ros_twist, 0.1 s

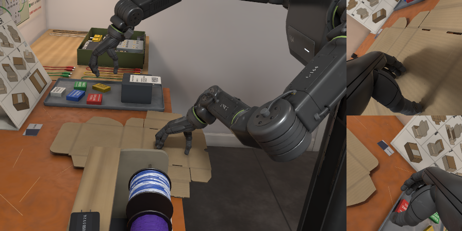R 655 -203 155, -17 -1 -99, 98 8 -17, 44, tips 13 11 104, 18 67 105, 3 67 105, -10 68 102, -23 70 92. L 435 20 15, 6 -1 -100, -94 35 -6, 64, tips 13 -1 104, 17 -77 105, 3 -78 105, -11 -78 102, -23 -76 91. Base. Camera 535 980 563, -8 -90 -42, -99 5 9

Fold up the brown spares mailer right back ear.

right_twist: {linear: {x: 0.000, y: 0.000, z: 0.000}, angular: {x: 0.00, y: 0.00, z: 0.00}}
right_gripper: {position: 0.044}
right_thumb: {thumb_x: 0.000, thumb_y: 0.000, thumb_z: 0.000}
right_index: {index_x: 0.000, index_y: 0.000, index_z: 0.000}
right_middle: {middle_x: 0.000, middle_y: 0.000, middle_z: 0.000}
right_ring: {ring_x: 0.000, ring_y: 0.000, ring_z: 0.000}
right_little: {little_x: 0.000, little_y: 0.000, little_z: 0.000}
left_twist: {linear: {x: -0.009, y: 0.000, z: 0.003}, angular: {x: 0.02, y: -0.47, z: 0.00}}
left_gripper: {position: 0.064}
left_thumb: {thumb_x: 0.000, thumb_y: 0.000, thumb_z: 0.000}
left_index: {index_x: 0.000, index_y: 0.000, index_z: 0.000}
left_middle: {middle_x: 0.000, middle_y: 0.000, middle_z: 0.000}
left_ring: {ring_x: 0.000, ring_y: 0.000, ring_z: 0.000}
left_little: {little_x: 0.000, little_y: 0.000, little_z: 0.000}
cmd_vel: {linear: {x: 0.000, y: 0.000}, angular: {z: 0.00}}
